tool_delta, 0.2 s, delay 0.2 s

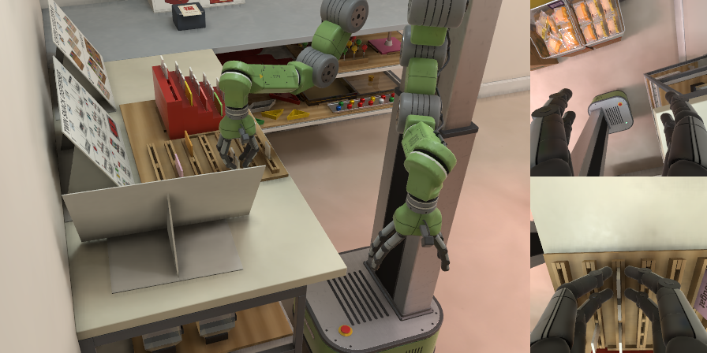R -60 952 1352, 0 100 1, -95 0 -32, 16, tips 18 -16 147, 18 16 146, -18 16 147, -18 -17 147. L 320 901 924, 0 100 0, -100 0 1, 126, tips 18 74 147, 18 -74 147, -18 -74 147, -18 74 147. Base. Camera 1872, 1 60 80, 100 -2 0

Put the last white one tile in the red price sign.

R500500502500500500499t501500500i500500500m500501500r500500500 L500500500500500500500 B500500500
